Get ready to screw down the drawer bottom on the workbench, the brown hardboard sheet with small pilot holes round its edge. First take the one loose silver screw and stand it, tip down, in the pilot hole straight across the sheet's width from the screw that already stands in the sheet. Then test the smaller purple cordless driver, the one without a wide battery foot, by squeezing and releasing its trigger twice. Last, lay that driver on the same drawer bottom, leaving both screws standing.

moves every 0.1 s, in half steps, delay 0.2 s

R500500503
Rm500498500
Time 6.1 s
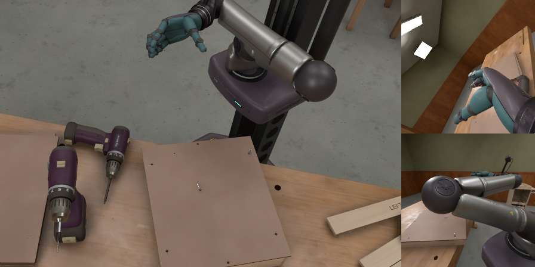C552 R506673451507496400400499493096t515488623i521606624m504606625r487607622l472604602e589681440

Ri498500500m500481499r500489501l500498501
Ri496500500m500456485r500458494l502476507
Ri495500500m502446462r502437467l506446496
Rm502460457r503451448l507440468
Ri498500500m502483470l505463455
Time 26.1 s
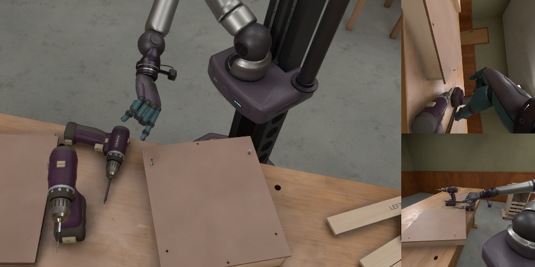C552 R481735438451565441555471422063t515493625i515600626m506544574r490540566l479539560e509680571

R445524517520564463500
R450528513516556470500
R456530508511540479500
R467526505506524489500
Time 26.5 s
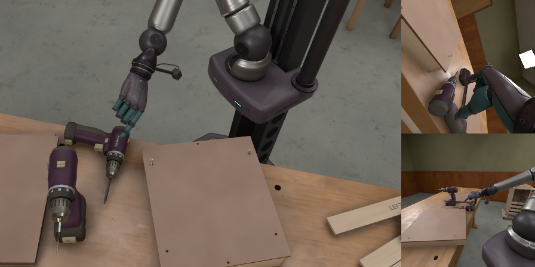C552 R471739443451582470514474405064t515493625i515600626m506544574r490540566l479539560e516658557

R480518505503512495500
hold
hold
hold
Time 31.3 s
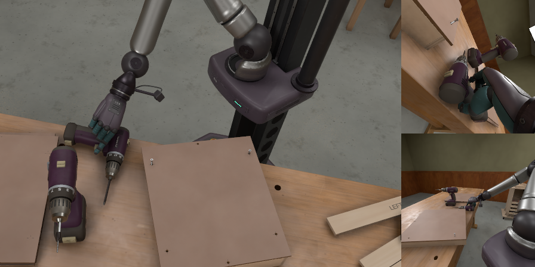C552 R457758442456588483495478403037t516514624i515590628m506544570r490540562l479539556e502664545

R503500497500498500500m500500497r500500497l501501498
Rt503536487i502469494m500500497r500500497l501501498
Rt502527492i501477497m500500498r500500498
Rt501509498i500492500m500500501r500500501l500499500
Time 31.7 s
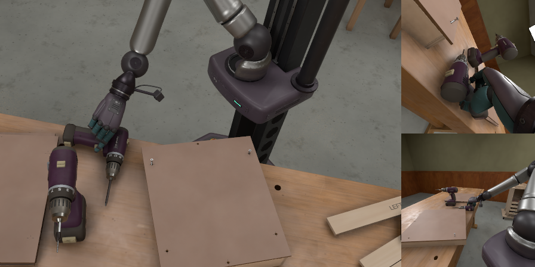C552 R457758442456588483495478403027t516521624i516583628m506544569r490541561l479540555e502664545

Rt500498500i500501501l500499501
Rt500497500i500503501
Rt500496500i500501500l500500501
Rt500479500i500508499m500500503r500500502l500500502
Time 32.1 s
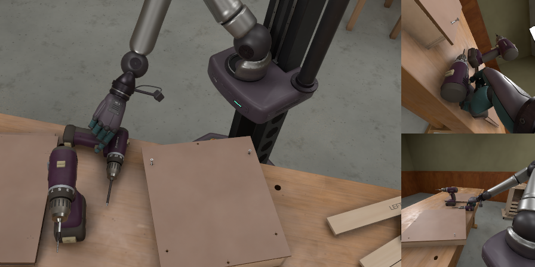C552 R457759442456588482496478403031t516519624i515587628m506544568r491541561l479540555e502665545

Rt500476499i500513497m500500504
Rt500483499i500517495m500500504r500500502l500500502
Rt500496500i500510497r499500502l500500502
Rt500502500i500502499
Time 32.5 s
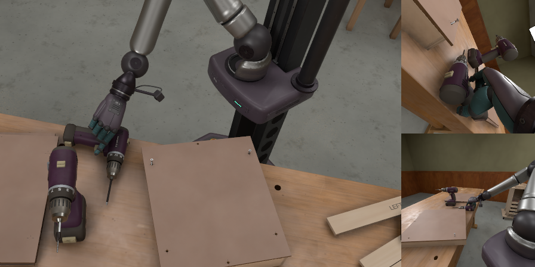C552 R457758442456588482496478403055t515500625i515596627m506544571r491541563l479540557e502664545

Ri500497501m500500501r500500502
Rt500502500i500494501l500500501
Ri500495500
Ri500497499l501499501
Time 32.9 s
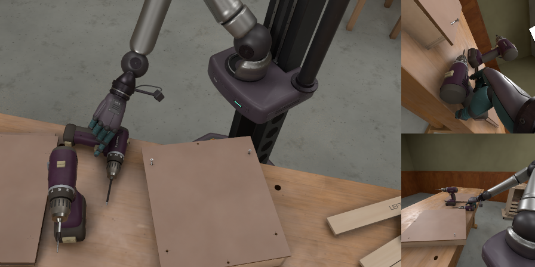C552 R457758442456588482496478403060t515497624i515601625m506544574r490540565l478540558e502664545

hold
hold
R504496499502494496500
R507494496503488492500
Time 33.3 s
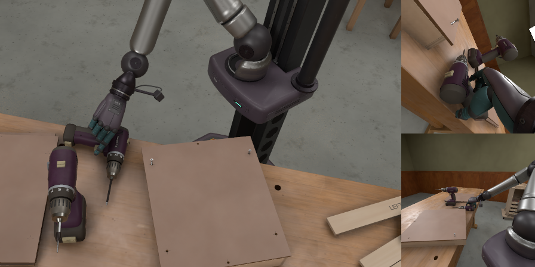C552 R457758442456588482496478403056t515497624i515594626m506544574r490540566l479539560e502664545

R510494493506482489500
R512494492506480486500
R513496494506480486500
R513494494506480486500
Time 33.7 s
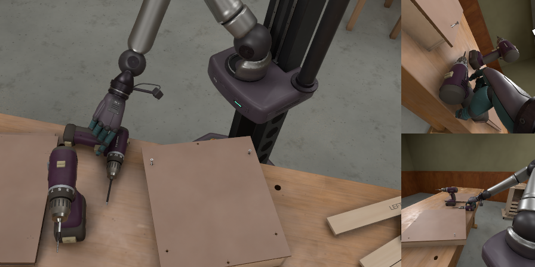C552 R458758441459590482500480402057t515497624i515596625m506544574r490540566l479539560e503663544

Re503488479
R506496497
R503498500501496499500
Rt500506500i500493500
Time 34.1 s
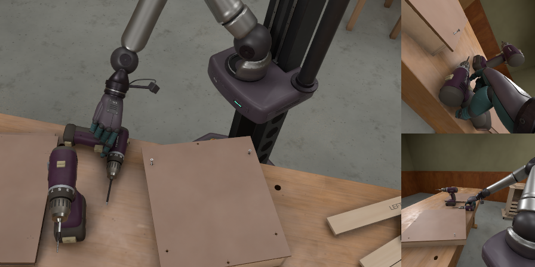C552 R460758440468593481509483402057t515497624i515596625m506544574r490540566l479539560e503662541

hold
Rt500506500i500493500
Rt500506500i500499500
Rt500506500
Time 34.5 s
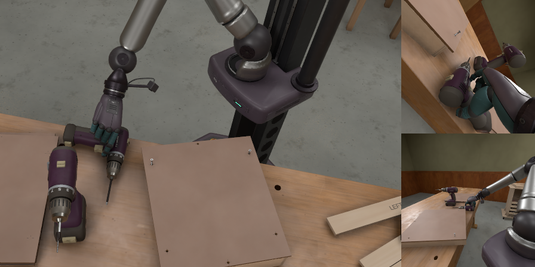C552 R460757440469593481510483402050t516502624i515591625m506544574r490540566l479539560e503661540

Rt500505500
Rt500505500
Rt500505500
Rt500501500i500496501
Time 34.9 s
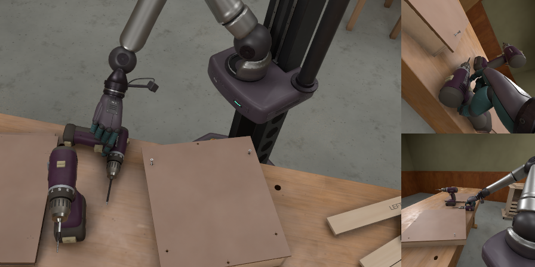C552 R460757440469593481510484402043t516509624i515591625m506544574r490540566l479539560e503661540

Rt500514499i501481500m500500499r500500499l500500499
Rt501529495i502466496m500500497r500500497l500500497
Rt503540490i504457491
Rt503541490m500500497r500500497l501500497
R503490500t503542489i504459491m500500497r500500497l501501497
R503482500m500500497
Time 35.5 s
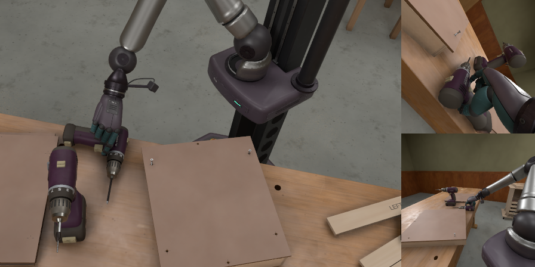C552 R460758440469593481510484402039t516511624i515587625m506544572r490540564l479539557e503661540

R503466500m500500497r500500497l500500498
R501450499m500500497l500500498
R501434501t503543488m500500497r499500497l500500498
R504424502
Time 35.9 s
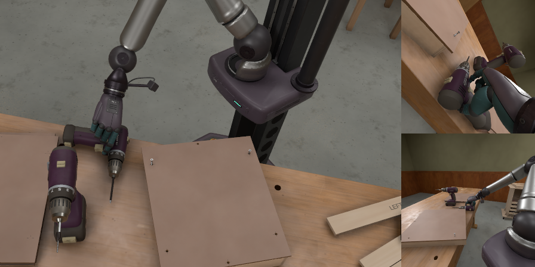C552 R460756440469593481510484402039t516510625i517586625m506544568r491540560l479540554e504660540

R503438503m500500497r500501498l500501499
hold
hold
Rm500501499r499501499l500501499
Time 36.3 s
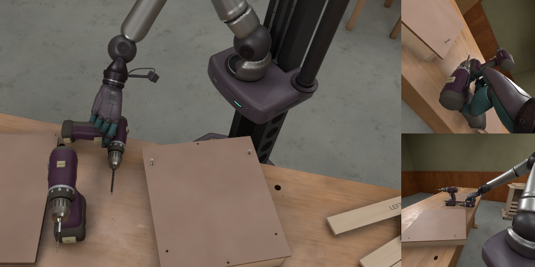C552 R460748440469593481510484402039t517511625i517586625m506544565r490540558l479540552e511654539

hold
hold
R509474498r500502499
R519454494500498500500
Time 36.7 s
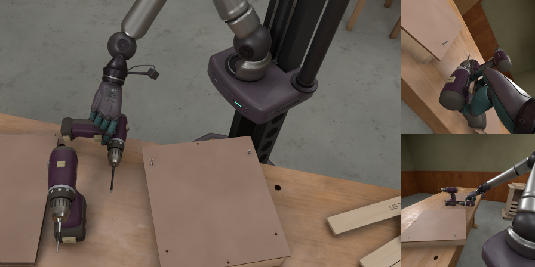C552 R460745440469593481510484402039t517511625i517586625m506545563r490542556l478541551e512653539

R542434481499492501500
R567428470498486504500
R592430455498478504500
R609436448500476506500
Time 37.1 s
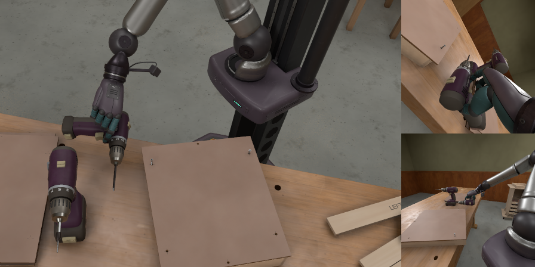C552 R462740439469593481511484402039t517511625i517586625m506545562r490543556l478541551e515650538

R622444441500474506500
R628454439498472507500
R629462437497472505500
R631468436497472505500
